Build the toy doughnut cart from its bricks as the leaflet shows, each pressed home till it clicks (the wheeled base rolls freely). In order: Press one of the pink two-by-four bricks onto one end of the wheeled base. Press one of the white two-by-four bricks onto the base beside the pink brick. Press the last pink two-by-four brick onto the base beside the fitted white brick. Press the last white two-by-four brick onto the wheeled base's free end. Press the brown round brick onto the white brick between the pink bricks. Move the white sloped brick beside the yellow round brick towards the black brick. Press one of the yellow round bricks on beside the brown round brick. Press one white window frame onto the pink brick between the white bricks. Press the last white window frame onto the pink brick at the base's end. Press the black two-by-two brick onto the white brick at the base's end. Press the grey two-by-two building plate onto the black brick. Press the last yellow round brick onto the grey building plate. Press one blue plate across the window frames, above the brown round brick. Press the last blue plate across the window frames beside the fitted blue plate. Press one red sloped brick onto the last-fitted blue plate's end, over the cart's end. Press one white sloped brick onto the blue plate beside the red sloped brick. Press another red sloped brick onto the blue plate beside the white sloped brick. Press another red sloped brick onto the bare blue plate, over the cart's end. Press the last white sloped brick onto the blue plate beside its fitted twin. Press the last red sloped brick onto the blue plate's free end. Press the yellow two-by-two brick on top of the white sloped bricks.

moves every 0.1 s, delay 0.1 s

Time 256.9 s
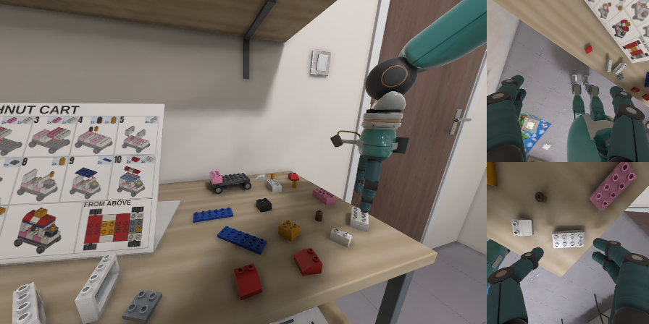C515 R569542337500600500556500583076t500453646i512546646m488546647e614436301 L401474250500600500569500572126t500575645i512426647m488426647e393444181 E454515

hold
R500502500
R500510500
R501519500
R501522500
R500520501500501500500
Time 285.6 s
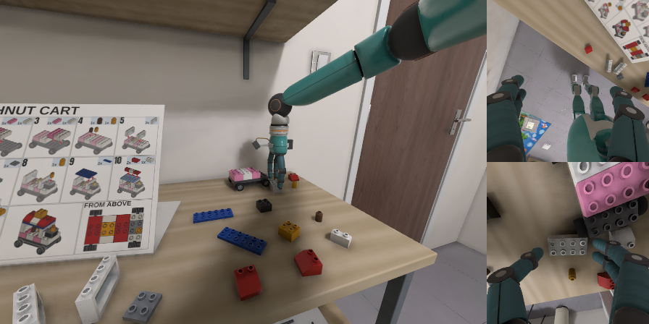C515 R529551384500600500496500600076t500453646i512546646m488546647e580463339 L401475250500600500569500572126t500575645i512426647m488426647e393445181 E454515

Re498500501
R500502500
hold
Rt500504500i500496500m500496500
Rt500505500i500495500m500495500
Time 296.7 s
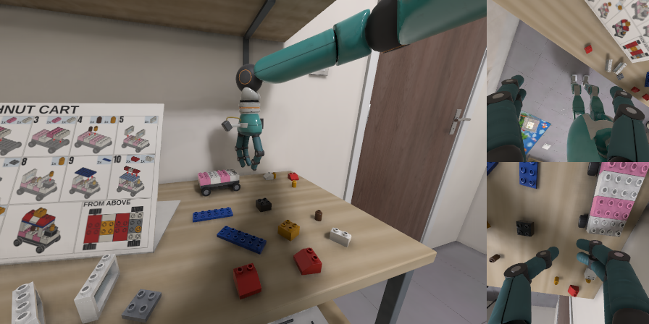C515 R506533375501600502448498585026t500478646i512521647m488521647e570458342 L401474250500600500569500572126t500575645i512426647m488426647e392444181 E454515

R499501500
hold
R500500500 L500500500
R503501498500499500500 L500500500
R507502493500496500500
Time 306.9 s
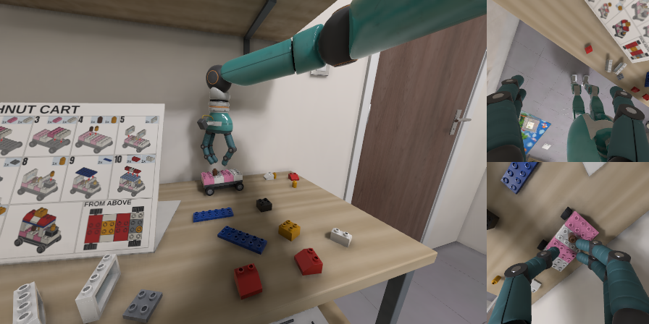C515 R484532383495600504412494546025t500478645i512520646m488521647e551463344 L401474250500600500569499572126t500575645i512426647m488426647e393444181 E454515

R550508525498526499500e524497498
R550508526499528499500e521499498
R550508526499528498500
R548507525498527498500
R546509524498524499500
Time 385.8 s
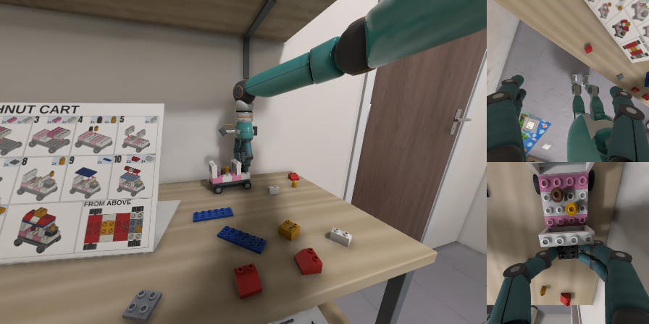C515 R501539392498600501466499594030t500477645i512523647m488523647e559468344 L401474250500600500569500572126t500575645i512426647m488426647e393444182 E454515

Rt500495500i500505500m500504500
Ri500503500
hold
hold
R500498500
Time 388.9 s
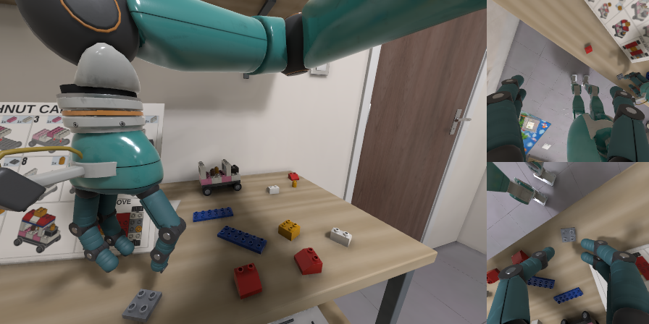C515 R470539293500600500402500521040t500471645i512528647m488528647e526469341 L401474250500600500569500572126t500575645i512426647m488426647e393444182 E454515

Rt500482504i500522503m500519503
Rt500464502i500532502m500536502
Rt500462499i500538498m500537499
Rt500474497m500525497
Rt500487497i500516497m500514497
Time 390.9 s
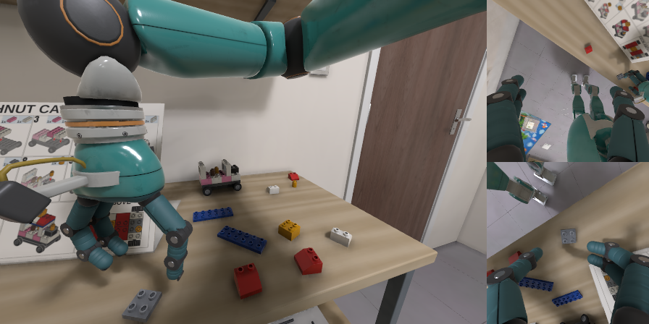C515 R470541293500600500402500519063t500454645i512533634m488535637e525470341 L401474250500600500569500572126t500575645i512426647m488426647e393444181 E454515

R500503500500499500500t500509489i500498498m500497496
R500503500t500511490i500501500m500501500
R500503500500499500500t500508499i500497499m500496498
R500503500t500497502i500499499m500499499
R500503500500499500500t500499498i500499499
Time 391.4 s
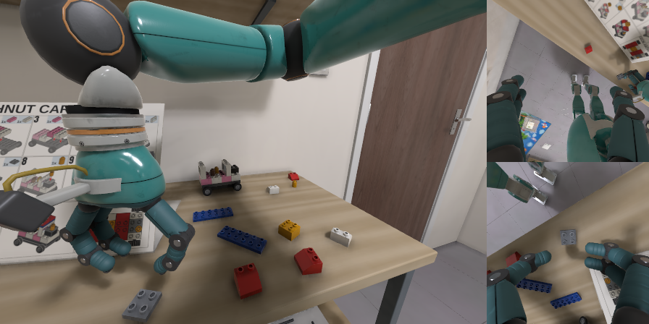C515 R470543293500600500402500517045t500468634i512530631m488530631e525471340 L401474250500600500569500572126t500575645i512426647m488426647e393444181 E454515

R500503500t500501494
R500503500500499501500t500504497i500497499m500497499
R500503500t500507498i500493498m500493498
R500503500500499500500t500499500i500499500m500499500
R500502500t500499498i500503501m500503501
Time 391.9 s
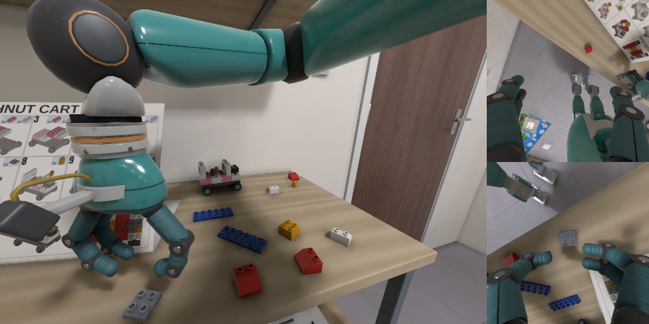C515 R470545293500600500401500516038t500471631i512526629m488526629e525472341 L401474250500600500569500572126t500575645i512426647m488426647e393444181 E454515

R500502500500499500500t500498499
R500502500
R500502500
R500502500
R500502500500499500500
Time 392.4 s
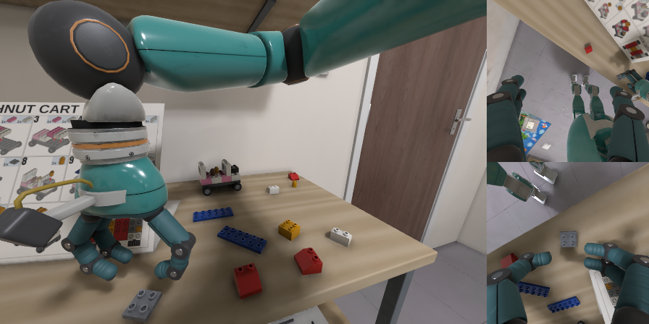C515 R470546293500600500401500515044t500469630i512530630m488530630e525473340 L401474250500600500569500572126t500575645i512426647m488426647e393444181 E454515

hold
R500501500
R500501500
R500501500
hold
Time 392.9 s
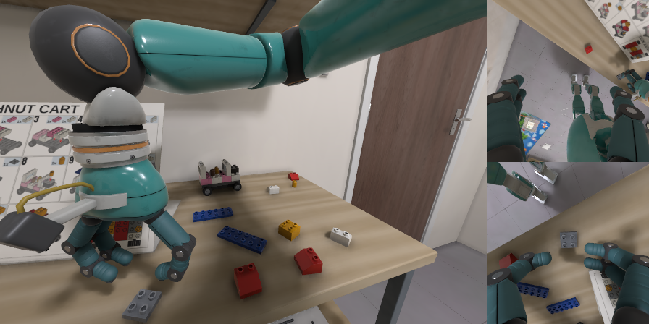C515 R470547293500600500401500514044t500469630i512530630m488530630e525473340 L401474250500600500569500572126t500575645i512426647m488426647e393444181 E454515

hold
R500510500
R499519500
R499522499
R499520499
R500515500e499506498
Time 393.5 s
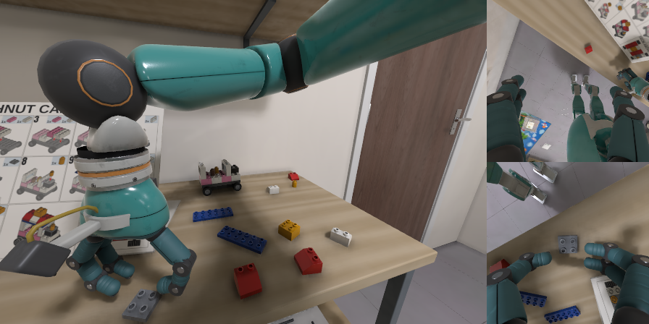C515 R469553293500600500401500514044t500469630i512530630m488530630e525478340 L401474250500600500569500572126t500575645i512426647m488426647e393444181 E454515

R501510500e499502499
R500505500
hold
hold
Rt500507500i500496500m500496500
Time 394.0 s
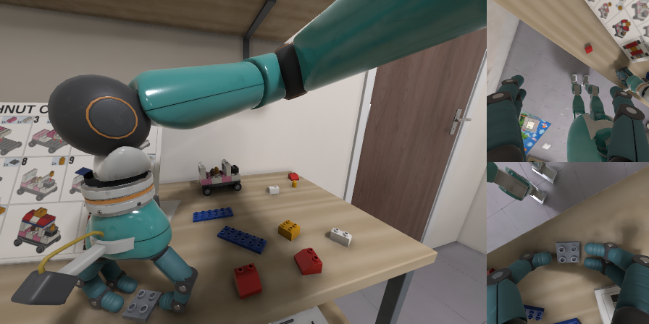C515 R469558293500600500401500514044t500469630i512530630m488530630e524480339 L401474250500600500569500572126t500575645i512426647m488426647e393444181 E454515

Ri500495500m500495500
Rt500506500i500495500
Ri500495500m500495500
Ri500495500m500495500
Rt500501500i500495500m500495500
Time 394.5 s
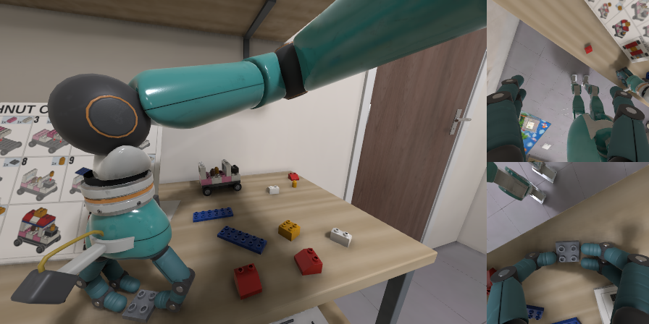C515 R469558293500600500401500514032t500476630i512525630m488525630e524480339 L401474250500600500569500572126t500575645i512426647m488426647e393444181 E454515

Rt500502499i500495500m500495500
Rt500503499i500495500m500495500
Rt500499500i500500501m500500501
Rt500502499i500498499m500498499
hold
Rt500504499i500497499m500497499
hold
Ri500497499m500497499
Rt500504498i500496499m500496499
R500499500t500505498
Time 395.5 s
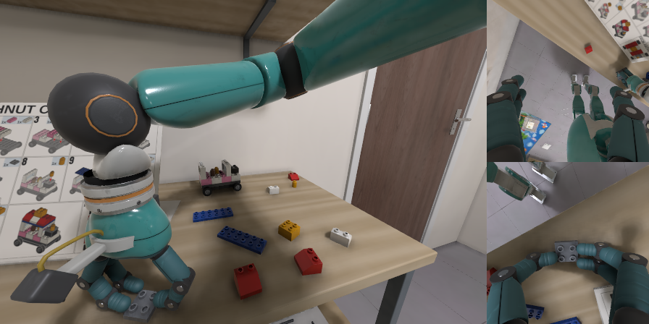C515 R469558293500600500401500514025t500477630i512520631m488520630e524480339 L401474250500600500569500572126t500575645i512426647m488426647e393444181 E454515

R500489500i500495498m500495498
R500475501500501500500t500506497i500494498m500494498
R501460504500504500500
R502451509500507500500t500508496
R504448518500509500500
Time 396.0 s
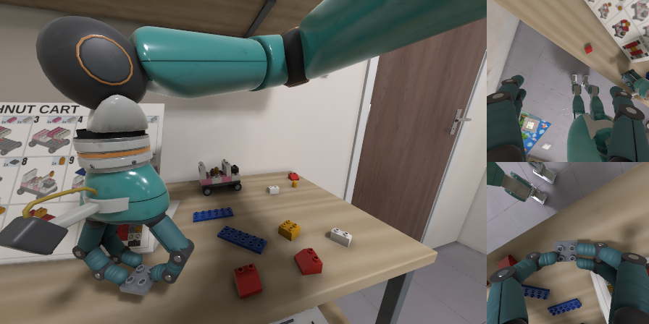C515 R470545294500600500402500518025t500477630i512519631m488519631e526474340 L401474250500600500569500572126t500575645i512426647m488426647e393444181 E454515

R507452529500512499500t500509496i500493497m500493497
R511462540500514499500e534473505
R513472549500516500500t500510495i500492496m500492496
R514484554500517500500
R515494557500518499500t500511494i500491496m500491496
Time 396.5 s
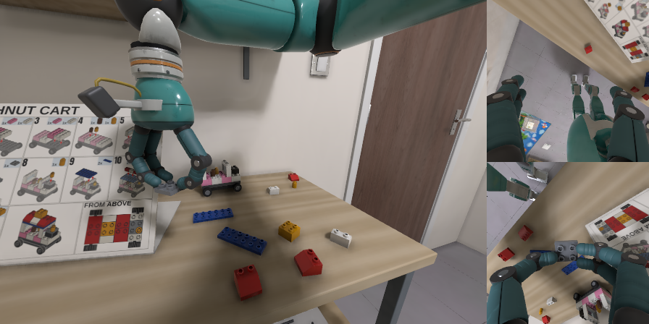C515 R475524314499600500409499542025t500477630i512519631m488519631e541460343 L401474250500600500569499572126t500575645i512426647m488426647e393444181 E454515

R515500557500519499500
R515503557500519500500t500512494i500490496m500490496
R515504558500519500500
R515504557501519500500t500513493i500489495m500489495e514499499
R515504557501518499500e510498499
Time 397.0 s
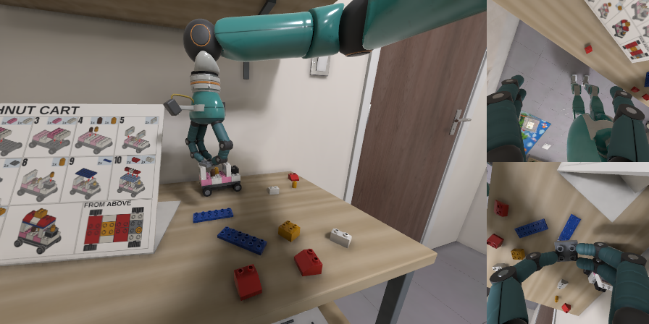C515 R483524346500600499430501571025t500477630i512519631m488519631e556460344 L401474250500600500569500572126t500575645i512426647m488426647e393444181 E454515

R515504558501517500500t500514492
R515505558500516500500
R515507556500515500500t500515491i500488494m500488494
R514512552501513499500
R512517547501511499500
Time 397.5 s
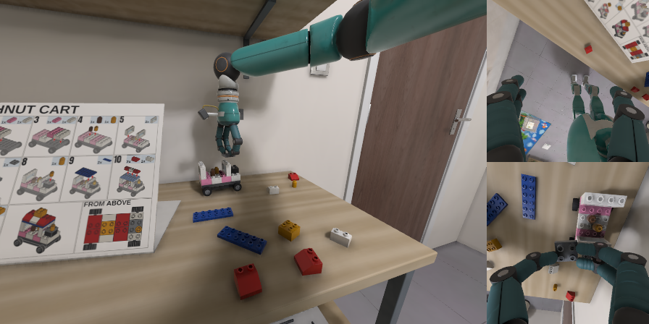C515 R492527377500600498455501589025t500477630i512519631m488519631e558461344 L401474250500600500569500572126t500575645i512426647m488426647e393444181 E454515

R508521532501508500500
R504521518501505500500
R502513507
R500505501501501500500
R500500500
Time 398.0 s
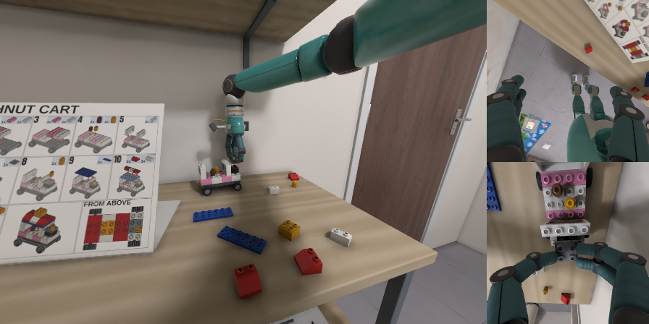C515 R495536390500600499465501594025t500477630i512519631m488519631e553467345 L401474250500600500569500572126t500575645i512426647m488426647e393444181 E454515

R500500500
hold
R497503499
R496506498501499501500
R496506498
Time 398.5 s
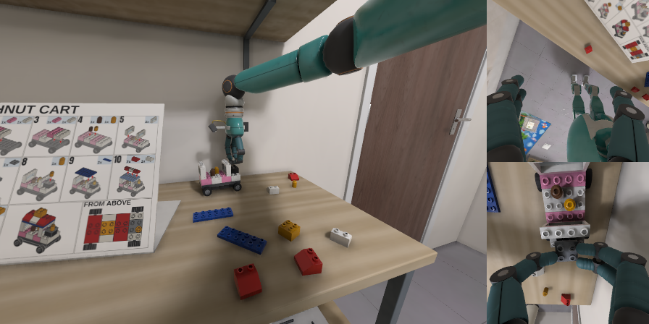C515 R494537389500600500465500594025t500477630i512519631m488519631e553468345 L401474250500600500569500572126t500575645i512426647m488426647e393444181 E454515

R498504499
R499503499
R499503500
hold
hold
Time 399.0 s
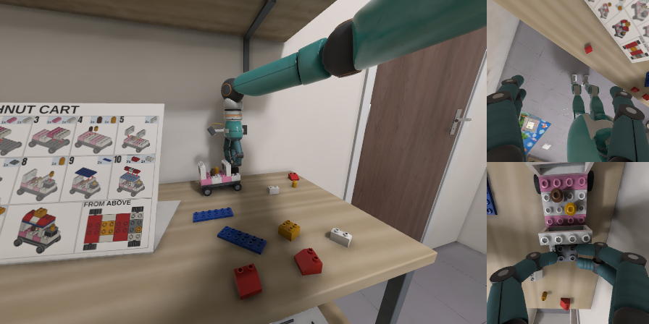C515 R493539389499600500464499593025t500477630i512519631m488519631e552469345 L401474250500600500569500572126t500575645i512426647m488426647e393444181 E454515

hold
R500503500
R500506500500500499500e497499500
R500508500501500498500
R501511500
hold
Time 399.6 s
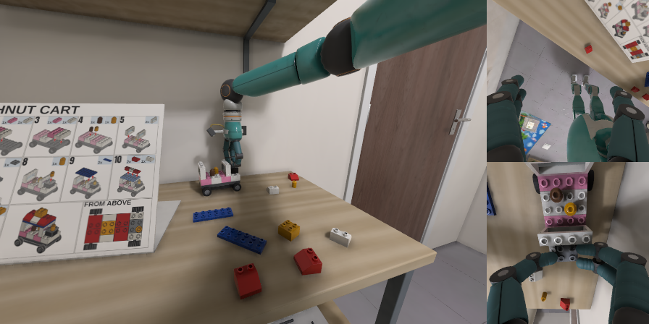C515 R493539389500600501464499593025t500477630i512519631m488519631e551468345 L401474250500600500569500572126t500575645i512426647m488426647e393444182 E454515

hold
hold
hold
R501504500
R501501500t500512494i500491497m500491496
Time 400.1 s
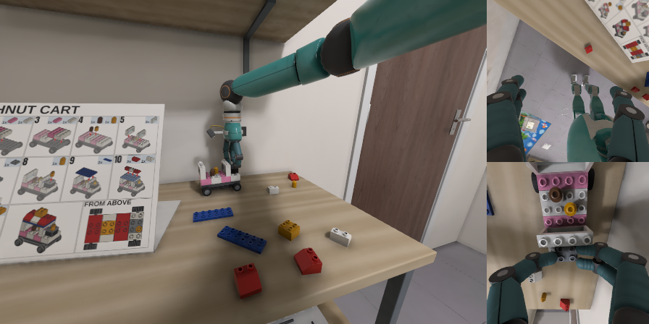C515 R493540389500600502464499593025t500477629i512519630m488519631e551468345 L401474250500600500569499572126t500575645i512426647m488426647e393444182 E454515

Rt500504498i500497499m500497499
Rt500499500i500501500m500501500
Rt500498500i500502500m500502500
Rt500496500i500504500m500504500
Rt500495500i500505500m500505500
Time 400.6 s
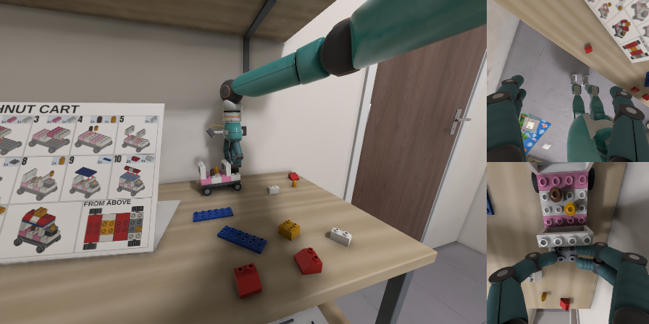C515 R493540389501600501464499593026t500476629i512519630m488519631e552468345 L401474250500600500569500572126t500575645i512426647m488426647e393444182 E454515

Rt500495500i500508500m500508500
Rt500497500i500506500m500506500
hold
hold
R500500500
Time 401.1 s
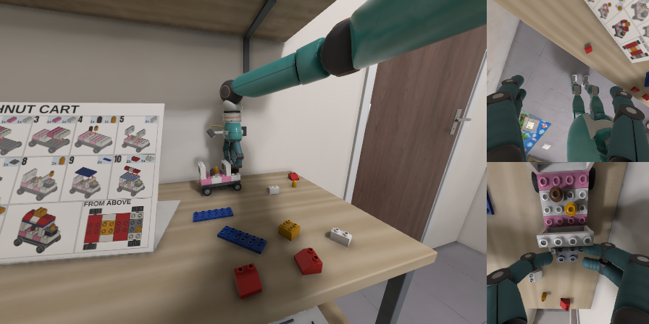C515 R493540389501600501464499593040t500470629i512528631m488528631e552468345 L401474250500600500569500572126t500575645i512426647m488426647e393444181 E454515

hold
R500498500
R500488500
R504478500t500507500i500496500m500496500
R522482499i500495500m500495500
R543492498500499500500t500506500i500495500m500495500
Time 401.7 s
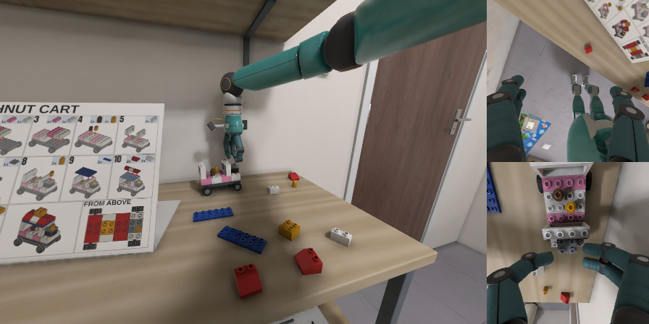C515 R495534389501600501464499593036t500473630i512526631m488526631e553466345 L401474250500600500569500572126t500575645i512426647m488426647e393444181 E454515

R555503497499497500500i500496500m500496500
R557510496499496500500i500497500m500497500
R558514496499496500500t500499499i500498499m500497499
R558514496499496500500t500501500i500499500m500499500
R556514496499497501500t500501499i500497499m500497499
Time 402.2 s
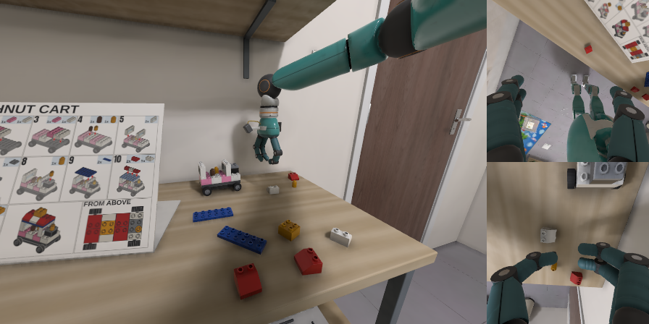C515 R525537387501600501459499591027t500477629i512521630m488521630e577461340 L401474250500600500569499572126t500575645i512426647m488426647e393444181 E454515

R551514497499497501500t500501500i500500501m500500501
R539515497
R524515498m500501500
R511510499
hold
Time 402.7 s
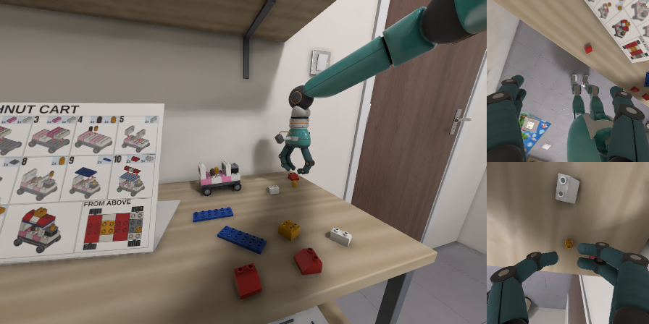C515 R546545386500600500456500590026t500478629i512521631m488521631e590458334 L401474250500600500569500572126t500575645i512426647m488426647e393444181 E454515

R500500500500499500500
R499500500
hold
R499502501500501500500
R499509500500507500500
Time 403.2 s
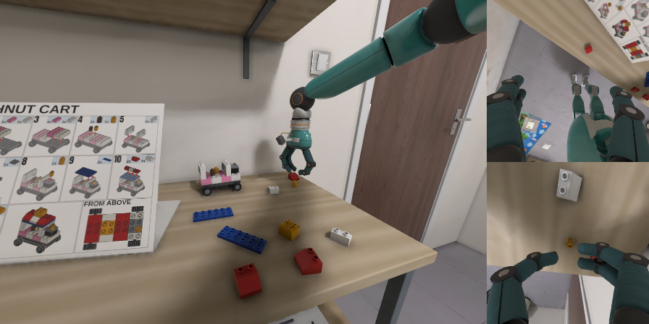C515 R546545386500600500455500589026t500478629i512521631m488521630e590458334 L401474250500600500569500572126t500575645i512426647m488426647e393444181 E454515

R500518500500512500500e495504504
R500521500500511500500e494505505
R499519500500506500500
R500517499
R500508501501501500500
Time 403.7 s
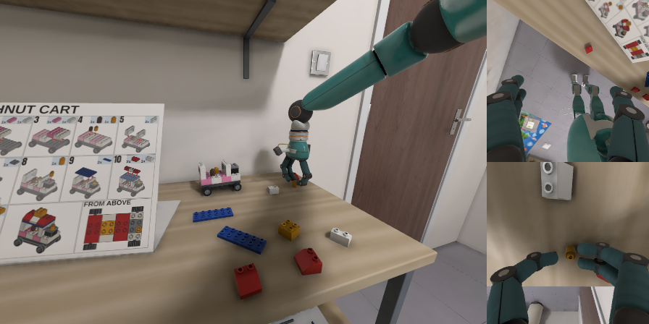C515 R545555386500600500468500595026t500478629i512521631m488521630e588461336 L401474250501600500569500572126t500575645i512426647m488426647e393444181 E454515

hold
R500502499500500500500
hold
Rt500505500i500495499m500495500
hold
